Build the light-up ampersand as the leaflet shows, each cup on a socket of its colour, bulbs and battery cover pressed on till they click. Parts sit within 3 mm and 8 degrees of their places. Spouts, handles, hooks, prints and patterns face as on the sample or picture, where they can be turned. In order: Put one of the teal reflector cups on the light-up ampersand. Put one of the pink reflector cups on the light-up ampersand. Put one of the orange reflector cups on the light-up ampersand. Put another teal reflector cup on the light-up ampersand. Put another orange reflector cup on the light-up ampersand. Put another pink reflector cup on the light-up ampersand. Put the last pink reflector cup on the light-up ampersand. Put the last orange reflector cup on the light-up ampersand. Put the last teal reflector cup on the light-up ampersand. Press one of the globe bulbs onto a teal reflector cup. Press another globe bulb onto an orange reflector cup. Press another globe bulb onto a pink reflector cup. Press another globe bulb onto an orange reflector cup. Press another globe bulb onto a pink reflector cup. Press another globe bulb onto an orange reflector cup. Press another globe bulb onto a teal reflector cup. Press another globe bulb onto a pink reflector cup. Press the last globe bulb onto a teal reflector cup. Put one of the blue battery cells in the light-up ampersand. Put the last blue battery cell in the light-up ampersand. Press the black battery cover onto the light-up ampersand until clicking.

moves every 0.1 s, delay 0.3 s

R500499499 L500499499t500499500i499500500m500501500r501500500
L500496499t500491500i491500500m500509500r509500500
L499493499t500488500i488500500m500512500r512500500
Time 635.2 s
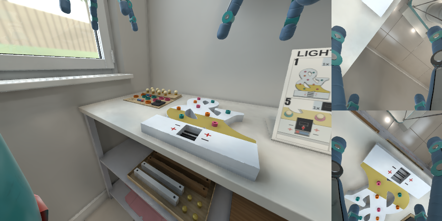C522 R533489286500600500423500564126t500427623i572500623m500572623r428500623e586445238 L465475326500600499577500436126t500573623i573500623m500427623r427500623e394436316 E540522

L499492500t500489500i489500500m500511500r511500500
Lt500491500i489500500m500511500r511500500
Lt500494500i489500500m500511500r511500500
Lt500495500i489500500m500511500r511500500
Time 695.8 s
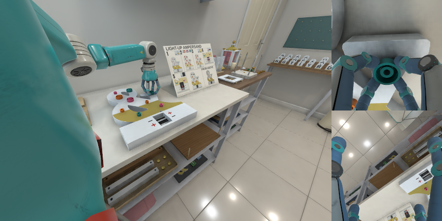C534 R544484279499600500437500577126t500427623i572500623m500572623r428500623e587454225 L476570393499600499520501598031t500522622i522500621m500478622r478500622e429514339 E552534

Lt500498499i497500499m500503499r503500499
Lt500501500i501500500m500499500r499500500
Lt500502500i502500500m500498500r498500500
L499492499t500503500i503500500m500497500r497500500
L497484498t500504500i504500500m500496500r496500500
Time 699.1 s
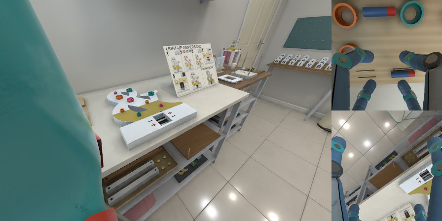C534 R544484279500600500437500577126t500427623i572500623m500572623r428500623e587454225 L364562319500600500519500598049t500531623i532500623m500469623r468500623e376509249 E552534

L490503494
hold
hold
hold
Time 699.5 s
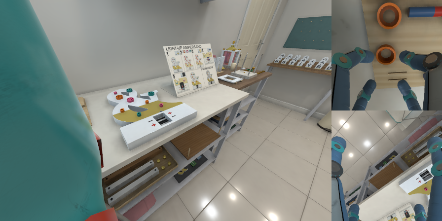C534 R544484279500600500437500577126t500427623i572500623m500572623r428500623e587454225 L351564311500600500520500598049t500531623i532500623m500469623r468500623e378511245 E552534

hold
hold
L501499501
hold
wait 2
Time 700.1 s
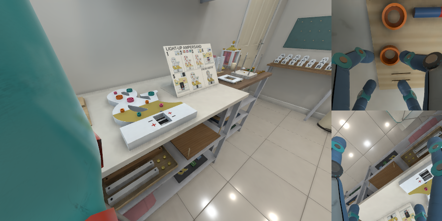C534 R544484279500600500437500577126t500427623i572500623m500572623r428500623e587454225 L350564310500600500520500598049t500531623i532500623m500469623r468500623e378510244 E552534

L502508500t500499500i499500500m500502500r501500500
L503517501t500495499i493500499m500507499r507500499
L502521501t500499500i499500500m500501500r501500500
L501519501t500495499i494500499m500506499r506500499
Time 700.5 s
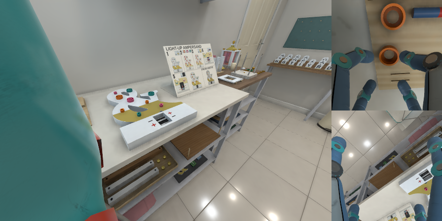C534 R544484279500600500437500577126t500427623i572500623m500572623r428500623e587454225 L350565310499600500520500598049t500531623i532500623m500469623r468500623e378511245 E552534

L500516500t500501500i501500500m500499500r499500500
L499511499t500500501i500500501r500500501
L500505499t500501501m500498501
hold
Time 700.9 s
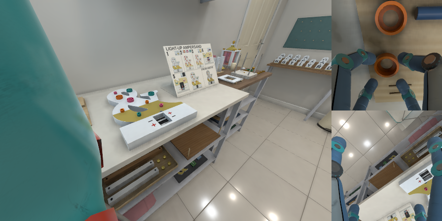C534 R544484279500600500437500577126t500427623i572500623m500572623r428500623e587454225 L352573311500600499520501598041t500528623i528500622m500473622r472500622e380514246 E552534

L500499500
hold
Lt500495500i495500500m500504500r505500500
L500500500t500494500m500505500r506500500
Lt500494500i494500500m500505500
L500500500t500497499i496500499m500503499r504500499
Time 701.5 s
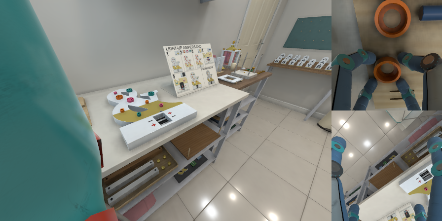C534 R544484279500600500437500577126t500427623i572500623m500572623r428500623e587454225 L351576310499600499520501598043t500528623i528500623m500472623r471500623e381515246 E552534

Lt500494498i491500497m500509497r509500497
Lt500491496i487500494m500514494r514500494
L500497500t500490496i486500494m500515494r514500494
L500489500
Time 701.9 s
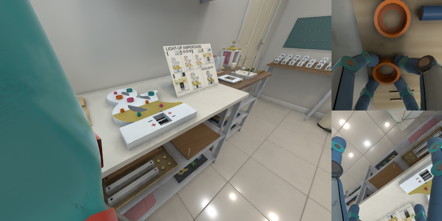C534 R544484279499600500437500577126t500427623i572500623m500572623r428500623e587454225 L351576311500600499520501598034t500523623i524500623m500476623r476500623e381515246 E552534

L501481500m500513495e498496498
L505471503e496493499
L510464507e493490501
L521463516e492492508
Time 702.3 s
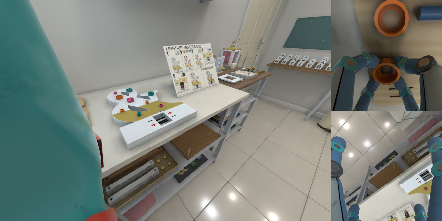C534 R544484279500600500437500577126t500427623i572500623m500572623r428500623e587454225 L351573311499600499520501598031t500522623i522500623m500477622r478500623e380514246 E552534

L533468524e493498516
L540479529e496505523
L544489531e499511528
L546496531e502514531
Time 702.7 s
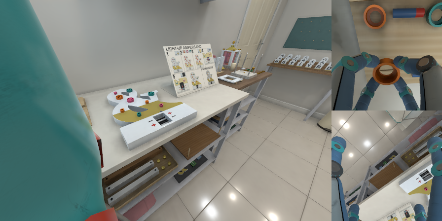C534 R544484279500600500437500577126t500427623i572500623m500572623r428500623e587454225 L358559316499600500520500598031t500522623i522500623m500477623r478500623e378511247 E552534

L546498529e499507531
L548499529e495499532
L548499527e494494535
L549499526e495492538
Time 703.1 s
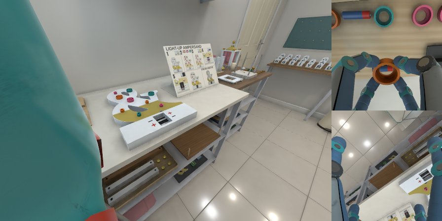C534 R544484279500600500437500577126t500427623i572500623m500572623r428500623e587454225 L377555330500600499520501598031t500522623i522500623m500477623r478500623e377515258 E552534

L550499525e497491541
L551499525e499490544
L550499523e503489546
L551499522e507489548
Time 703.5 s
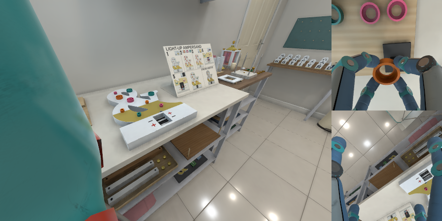C534 R544484279500600500437500577126t500427623i572500623m500572623r428500623e587454225 L398555342499600499520501598031t500522623i522500623m500477623r478500623e375513273 E552534

L551499521e511487549
L552499519e518494547
L552499518
L552498517
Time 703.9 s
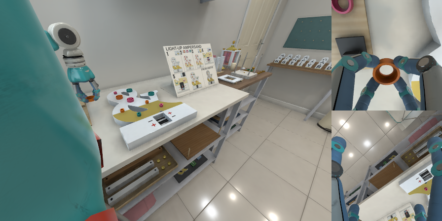C534 R544484279500600500437500577126t500427623i572500623m500572623r428500623e587454225 L420556352499600499520501598031t500522623i522500623m500477623r478500623e376508294 E552534

L553498517e530498541
L553499515501499499500e533497539
L552499514e537505533
L549500512e540511527
